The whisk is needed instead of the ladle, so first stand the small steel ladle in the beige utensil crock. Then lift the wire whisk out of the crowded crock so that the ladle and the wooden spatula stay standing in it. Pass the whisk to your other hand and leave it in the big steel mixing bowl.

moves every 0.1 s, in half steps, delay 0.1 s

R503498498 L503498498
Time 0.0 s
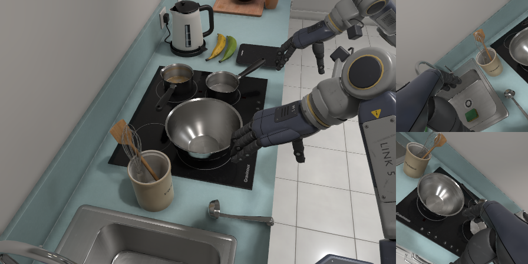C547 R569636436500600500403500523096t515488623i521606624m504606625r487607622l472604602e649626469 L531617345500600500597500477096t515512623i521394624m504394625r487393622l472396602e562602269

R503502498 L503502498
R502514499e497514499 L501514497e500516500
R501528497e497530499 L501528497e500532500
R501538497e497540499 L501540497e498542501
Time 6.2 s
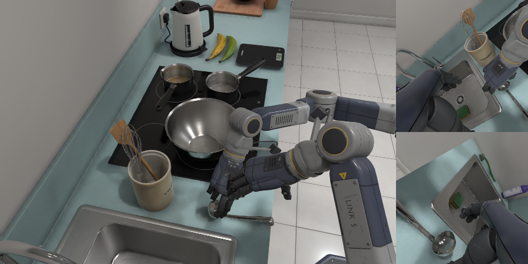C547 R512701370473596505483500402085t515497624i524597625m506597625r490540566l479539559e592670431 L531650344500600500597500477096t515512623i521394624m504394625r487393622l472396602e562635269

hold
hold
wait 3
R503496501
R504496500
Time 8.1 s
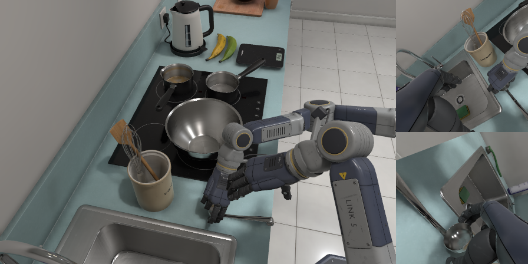C547 R508715371473596505483500402062t515507625i524584625m506585625r490540566l479539559e592677428 L531650344500600500597500477096t515512623i521394624m504394625r487393622l472396602e562635269

Rt500504500i500495500m500495500
Rt500504500i500495500m500495500
Rt500504500i500495500m500495500
Rt500499500i500499500m500495500
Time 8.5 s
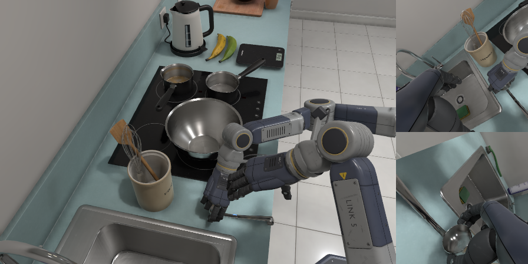C547 R508715371473596505482500402052t515511625i524579625m506579625r490540566l479539559e592676428 L531650344500600500597500477096t515512623i521394624m504394625r487393622l472396602e562635269

Rm501495500
Ri500501500m501495500
Rm500495500
Rt500502500i500499500m500499500
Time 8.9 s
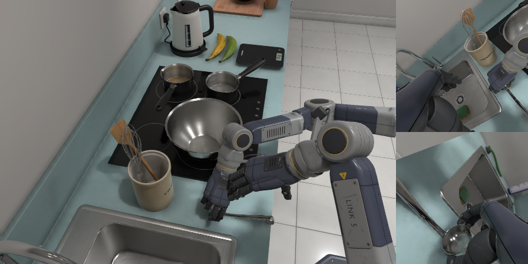C547 R508715371473596505482500402051t515510625i524579625m507573625r490540566l479539559e592676428 L531650344500600500597500477096t515512623i521394624m504394625r487393622l472396602e562635269

Rt500514499i499494499m500496498r500500498l500500499
Rt501525496i499488498m500491496r500500497l500500497
Rt502530494i499486498m499486495r500500497
Rr500500497l501501497
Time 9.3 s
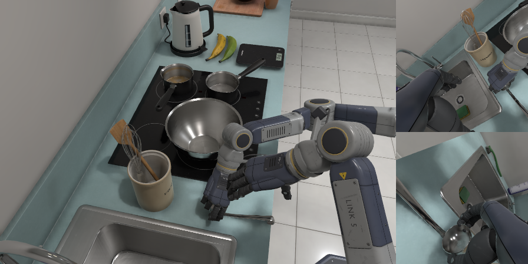C547 R508715371473596505483500402046t515514624i524577625m507573625r490540564l479539557e592676428 L531650344500600500597500477096t515512623i521394624m504394625r487393622l472396602e562635269

R503498501t502529494i498483497m499484495r500500497
R503492501i498482497r500500497l501501498
R503484501m500486496r500500497l500500498
R501470502501500502500
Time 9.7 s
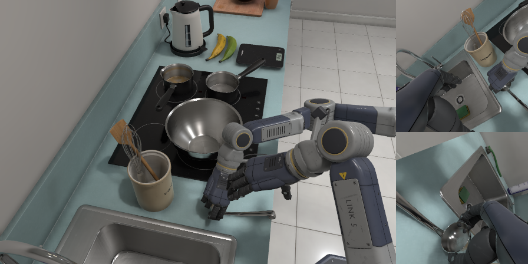C547 R508714371473596505483500402042t516515624i524576625m505569624r490540561l479540554e592675428 L531650344500600500597500477096t515512623i521394624m504394625r487393622l472396602e562635269

R498456501502500506500t501529493r500501497l500500498
R492438503504502514500
R489426505507504519500
R484418505509506525500t503529493i498479495m500491497r500501499l500501499e497460514
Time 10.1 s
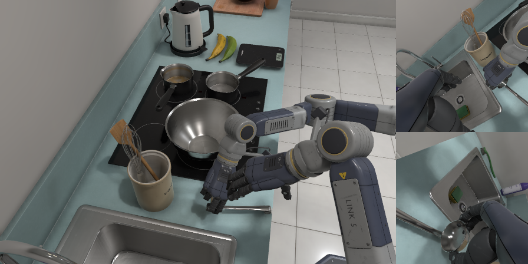C547 R506703372466594507482501402037t514518624i524576626m506563623r490541558l479540552e591672430 L531650344500600500597500477096t515512623i521394624m504394625r487393622l472396602e562635269

R480414506510506531500
R477412508511506533500i497478495m500495499r499501499l500501499
R478412509511506533500
R477414508511508533500e500458507
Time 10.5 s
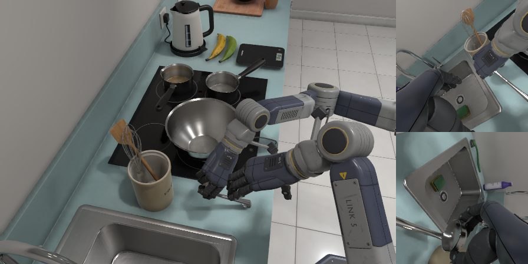C547 R500684374446583517476504403034t514519624i525576626m506560623r490541557l478541551e591664433 L531650344500600500597500477096t515512623i521394624m504394625r487393622l472396602e562635269

R477414508512508535500t505527493i496477494m500497499r500502499
R477414508512506535500
R477414508511506533500t505527493i497476494m500492497
R475416506511506533500t500511497i500495500m500490497
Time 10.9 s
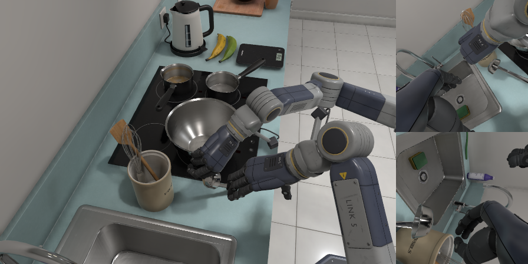C547 R494665376428564527470506405000t518543618i522555621m505557622r490543556l478541551e592655434 L531650344500600500597500477096t515512623i521394624m504394625r487393622l472396602e562635269

R475420506513506532500t497487506i502509504m501504503r500497510l501498509
R486450504508504521500t497489506i502505504m501503505
Rt498492505i501502503m501502504e499488498
Rt499501501m500497501l500500502
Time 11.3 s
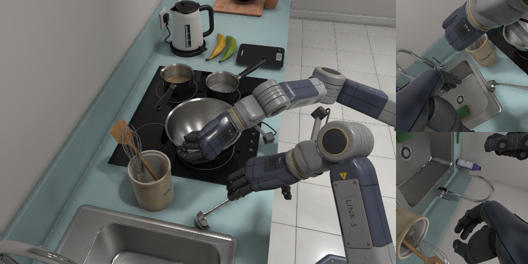C547 R489651377419548533465506406009t515535624i524561625m506557625r490540565l479539559e591650433 L531650344500600500597500477096t515512623i521394624m504394625r487393622l472396602e562635269

R504498502t500505500i500494500m500495500r500500501
Rt500506500i500493500m500496500
Ri500493499
Rt500504500i500495499
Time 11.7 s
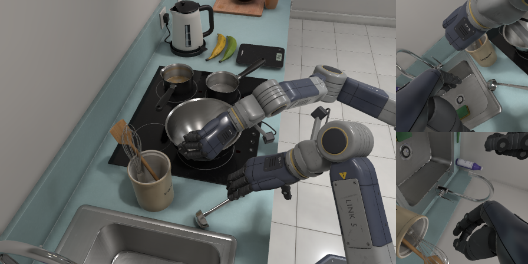C547 R489651377419548533465506406000t515539624i524555626m507551625r490540566l479539560e591649434 L531650344500600500597500477096t515512623i521394624m504394625r487393622l472396602e562635269

Rt501507497i499495498m499496498r500500499l500500499
R502498499t502518493i498491497m499491496r500500497l500500497
Rt502521491i497489496m499489494l501500497
Rt501511496i498494498m499494497r500500497l501501497
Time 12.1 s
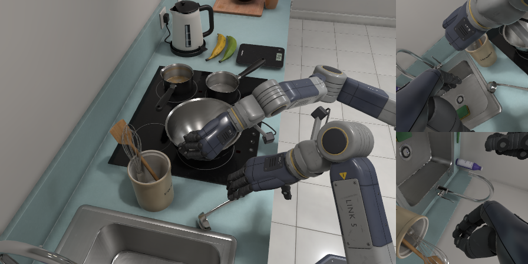C547 R489651377419548533465506406000t515543623i524550625m506549625r490540564l478539558e591649434 L531650344500600500597500477096t515512623i521394624m504394625r487393622l472396602e562635269

Rt500502499i499498499m499499499r500500497l501501497 Li501500500r500505501
Rt500501500i500499500m499500500r500500497 Lm501500500r500528499l501515506
Rt500501499r500501497l500500498 Li502500500m502500500r501560477l505546502
Lr502558452l507563477
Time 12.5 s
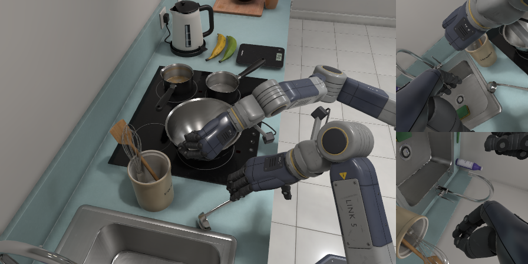C547 R489651377419548533465506406000t515542624i524551626m506550625r490540560l479540555e591649434 L531650344500600500597500477096t515512623i522395624m505394625r487413622l473405607e562635269

Rr500501500 Lr505532448l506546454
Rt500503499l500500501 Lr502507469l503517460
Ll501501482
Lr500500498l500498495
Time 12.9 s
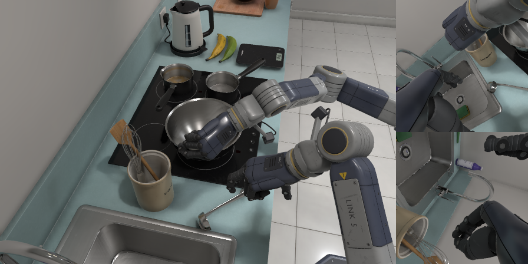C547 R489651377419548533465506406000t515542624i524551626m506550625r490541560l478540554e591649434 L531650344500600500597500477096t515512623i523394624m506394625r490460568l478462564e562635269

R507500503t500501500i500501500m500501500 L501502502500502500500t500495501i501508501m500505500r500500498l501499496
R511498510499502503500t499485503i503516503m501517503r500500502l500500502 L497508502500504500500
R520498520497504507500t499463503i502536502m501536503l500500503 L492516505500510500500t500495501i500506500m500505500
R531498535496504509500t500456500i502543499m500544499r500500502 L483528511500518500500t500495500i500502500m500505500
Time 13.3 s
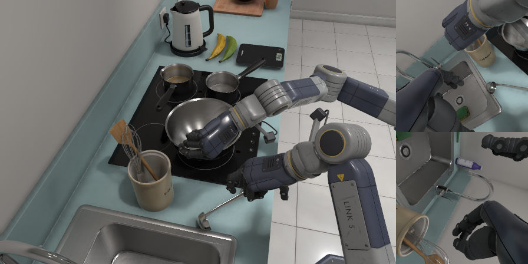C547 R490651378418547534464506407011t515534626i526560628m507560627r490541561l478540556e592649435 L530651345501600500597499474092t515508624i524402625m506398625r490460566l479461560e562635269

R540498548496506512500t501468498i499530498r500500502 L476538515500524500500t500492502i500503501l500500499
R551498562494508516500i497516497m499516497l500500501 L468548518500530500500t500498500i500500501m500502500
R559498571490508518500t500494499r500500502e565540565 L464556518501534502500i500499500m500501500
R561498575490508518500r500500502 L465558520501536502500i500499499
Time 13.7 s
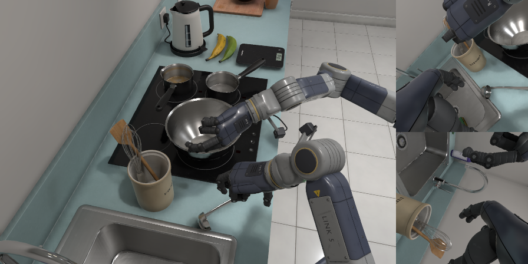C547 R499650390415540536460497408087t515496625i524598626m506598625r490541563l478540558e600655446 L523661348501600500590499455084t515502625i524404626m506402625r490460566l479461559e561643268

R562496572493510519500l501499501 L465558520501536502500
R560498573493510519500r500499501 L462560519501536502500
R554498567492510517500r500499501 L461558517501536502500
R548498557492508514500 L462558519500536500500
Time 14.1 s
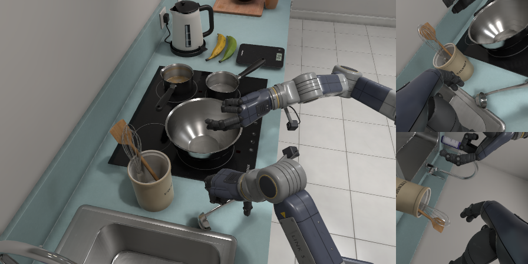C547 R512649407413530540455485412090t515494625i524599625m506599625r490541565l479539559e617667458 L515674353500600500574500433086t515504624i524403625m506403625r490460566l479461559e560654268

R538498545496506512500 L462556519500536500500
R525498529498504508500e531518511 L464556518501536502500
R516498514 L466558517501534502500e493524530
R508498505500502500500 L467558516501530502500
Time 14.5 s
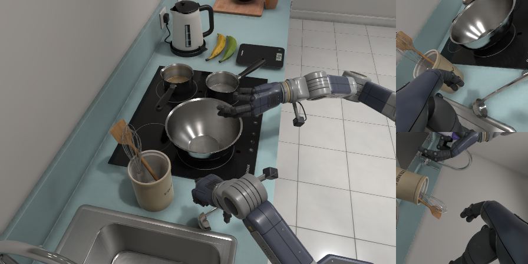C547 R520649416413524542453478414090t515494625i524599625m506599625r490540566l479539559e628675461 L506687357501600500553500415086t515504624i524403625m506403625r490460566l479461559e559663273

L473554513501526502500
L483550506501520502500
L490540504501512502500
L497526502
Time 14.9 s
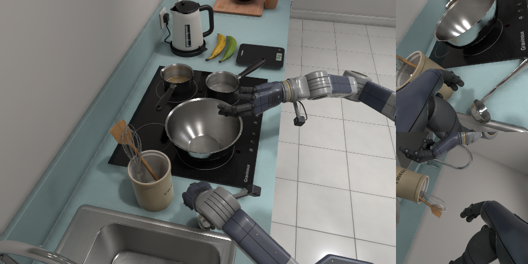C547 R520649416413524543452479415090t515494625i524599625m506599625r490540566l479539559e629675462 L500699360500600500537500407086t515504624i524403625m506403625r490460566l479461559e558668279

L502514499
hold
hold
hold
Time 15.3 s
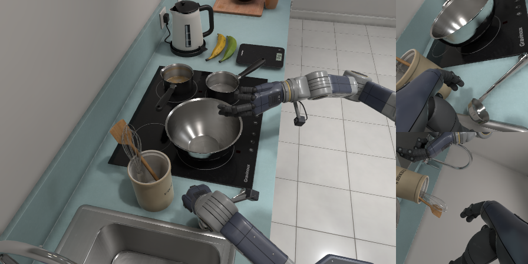C547 R520649416413524543452479415090t515494625i524599625m506599625r490540566l479539559e629675462 L500702360500600500536500407086t515504624i524403625m506403625r490460566l479461559e559670280

hold
hold
L503498498
R501498497 L503496498
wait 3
L503510498t500495500i500506500m500505500
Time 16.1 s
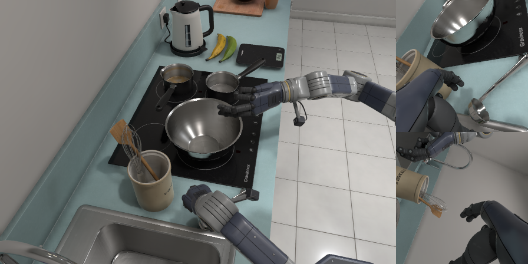C547 R520649416413524543452479415090t515494625i524599625m506599625r490540566l479539559e629675462 L500702360500600500536500407086t515504624i524403625m506403625r490460566l479461559e559670280

L503522498
L501536497t500495500i500506500m500505500
L499544498t500495500i500506500m501505500
L502546499497502499500t500495500i500506500m501505500e503514505
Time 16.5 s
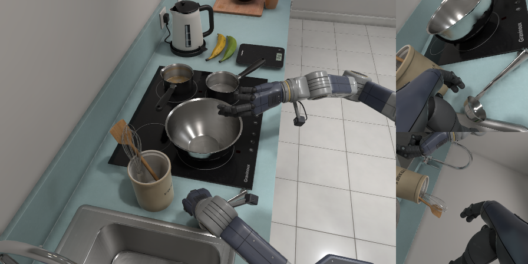C547 R520649416413524543452479415090t515494625i524599625m506599625r490540566l479539559e629675462 L500708360500600500536500407074t515498624i524410625m506408625r490460566l479461559e559673280

L502538499t500495500i500506500m500505500
L502526499500500500500t500495500i500506500m500505500
L502514499t500495500i500506500m500505500
Lt500495500i500500501m500505500
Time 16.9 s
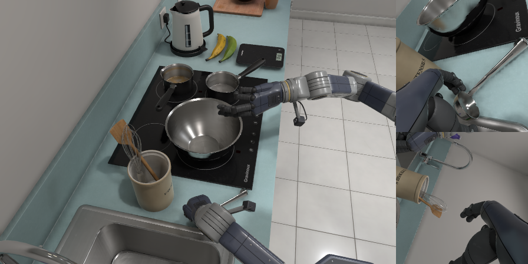C547 R520649416413525543452479415090t515494625i524599625m506599625r490540566l479539559e629675462 L500715360500600500535499407061t515492624i524417625m506415625r490460566l479461559e560676280

Lt500496500i500499500m500505500
Lt500496500m500505500
L503500498t500496500m500505500
Lt500496500m500505500
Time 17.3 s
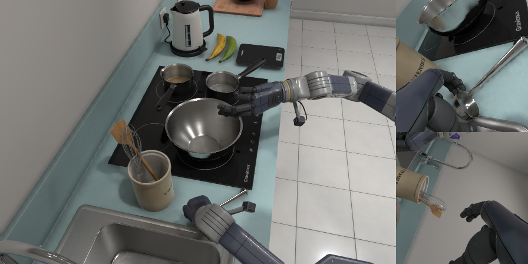C547 R520649416413524543452479415090t515494625i524599625m506599625r490540566l479539559e629675462 L500716360500600500536500407054t515487624i524416625m506421625r490460566l479461559e560677280

Lt500496500m499500500
Lt500496499i499503500m500502499
Lt501485498i499509500m500508498r500499498l500500498
Lt501476495i499514499m500514496r500500497
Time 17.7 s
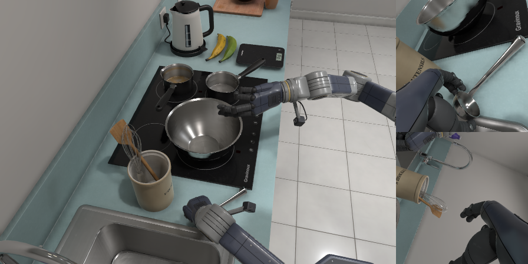C547 R520649416413524543452479415090t515494625i524599625m506599625r490540566l479539559e629675462 L500716360500600500536499407050t515484624i524417625m506422625r490460566l479461559e560677280

Lt502473494i499515499m500514496l501500497
Lt502472493i499516498m500515496r500500497
Lt502472493r500500497l501499498
Ll500500498
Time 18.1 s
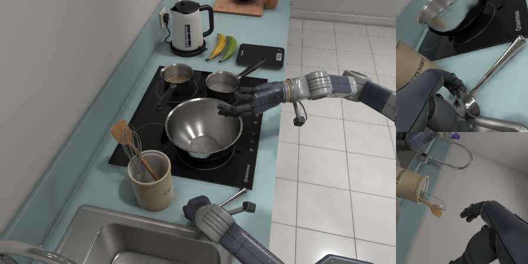C547 R520649416413524543452479415090t515494625i524599625m506599625r490540566l479539559e629675462 L500716360500600500536499407046t515483624i524419625m506424625r491460562l479460556e560677280

Lr500500497l500500498
L502496499
L502492499r500499497l500499498
L502484499
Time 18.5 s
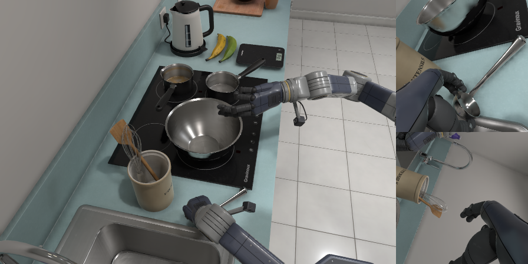C547 R520649416413524543452479415090t515494625i524599625m506599625r490540566l479539559e629675462 L500716360500600500536499407046t515483624i525419625m506424625r491460559l479460554e560677280

L502470499499500503500
L498454501498502508500r499499499l500499499
L492438503497504514500i498507499m500519494r499499499
L490426506493504519500t500477494i499499500m500523493l500499499e488454507
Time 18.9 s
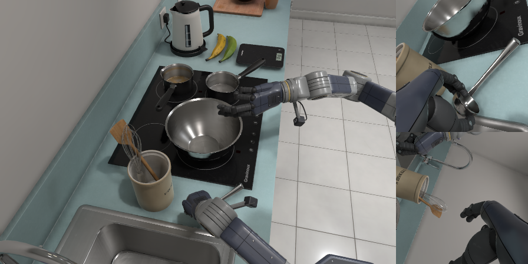C547 R520649416413524543452479415090t515494625i524599625m506599625r490540566l479539559e629675462 L499708360496600499535500406037t517478624i524431624m505420626r490459557l478459552e559674280

L486416509490506525500e488444507
L482412509490508530500t499478494r500499499
L479412511490508532500
L479412511490508532500
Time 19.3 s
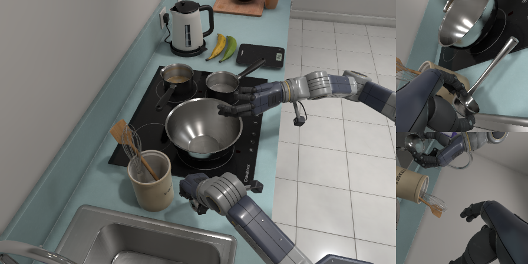C547 R520649416413524543452479415090t515494625i524599625m506599625r490540566l479539559e629675462 L494690362476597492530500405038t517478624i524430624m505420626r490458556l478458551e557663281

L480412510490508532500t498478494m501523492
L479412508490508532500e498450515
L479412511488508534500e501446516
L478414509488508534500
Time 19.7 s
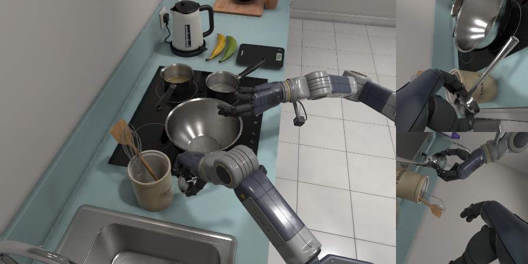C547 R520649416413524543452479415090t515494625i524599625m506599625r490540566l479539559e629675462 L488670364452587486524498403038t517478624i524430624m505420626r490458556l478458551e556653284

R503500498 L479414508489508535500t497478494r500499500
L479414508491508534500
L478414507490508532500
L477416508490508532500e505460523
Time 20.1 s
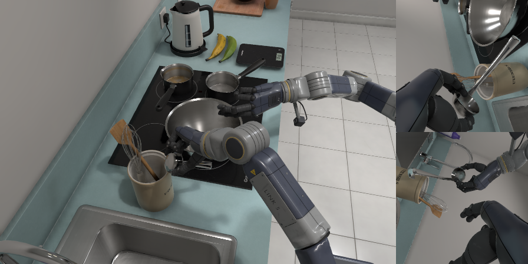C547 R520649416413524543452479415090t515494625i524599625m506599625r490540566l479539559e629675462 L482651367431570483519495402038t516478624i524430624m505420626r490457556l478458551e557643288

L478414509488508534500e508462521
L479416508488508534500e508468521
L479422508491508534500e506478517
L475434506491508534500e503484517
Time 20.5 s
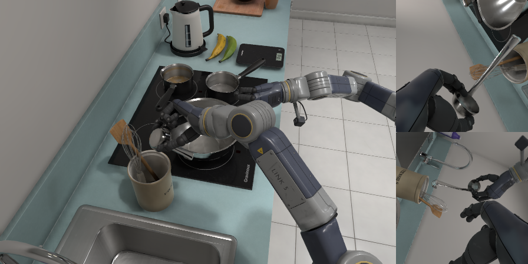C547 R520649416413524543452479415090t515494625i524599625m506599625r490540566l479539559e629675462 L476632369415549483515491402038t516478624i524430624m505420626r490457556l478458551e558635292

L474462507488508534500e501498509
L474494507490508532500t497478494m501523492e497514495
L477522505492506529500e493528488
L481536503492506524500
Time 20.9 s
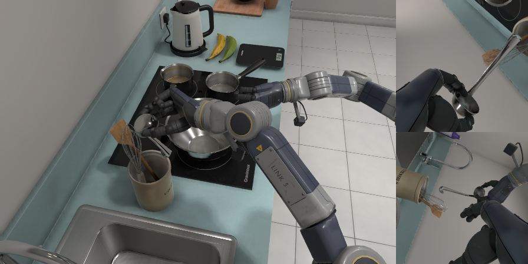C547 R520649416413524543452479415090t515494625i524599625m506599625r490540566l479539559e629675462 L469625371404525485512486402038t515477624i524430624m506420626r490457556l478458551e559634293

L488536503494504516500
L494524502498502511500
L500510500
hold
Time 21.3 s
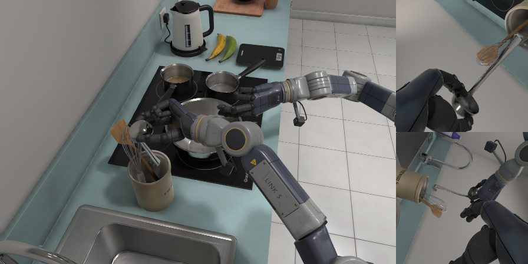C547 R520649416413525543452479415090t515494625i524599625m506599625r490540566l479539559e629675462 L466631372402514486511484402038t514477623i524430624m506419626r490457556l478458551e557639291

hold
L503504498498496501500
L502510499495490503500
L501520502492484503500
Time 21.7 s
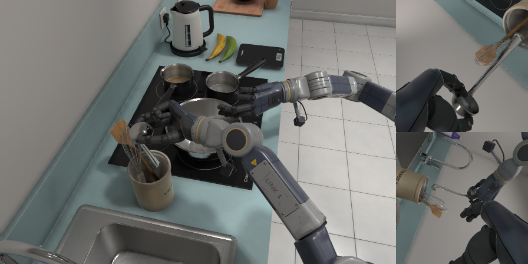C547 R520649416413524543452479415090t515494625i524599625m506599625r490540566l479539559e629675462 L466632372402513484514483402038t514477623i524430624m506419626r490457556l478458551e557640291

L501528502490480504500
L500542504492484505500t500479495i499499501
L500552504496490505500
L502560506
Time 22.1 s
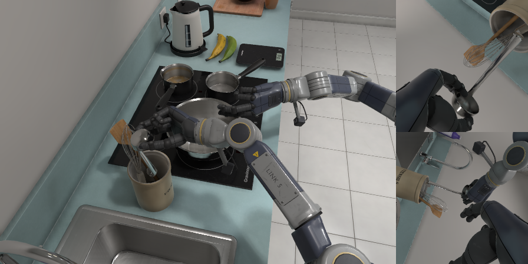C547 R520649416413525543452479415090t515494625i524599625m506599625r490540566l479539559e629675462 L465640373405509472526477406038t514478624i524430624m506419626r490457556l478458551e557641296

L502564506e495528508
L503566508
L504564507
L504564507
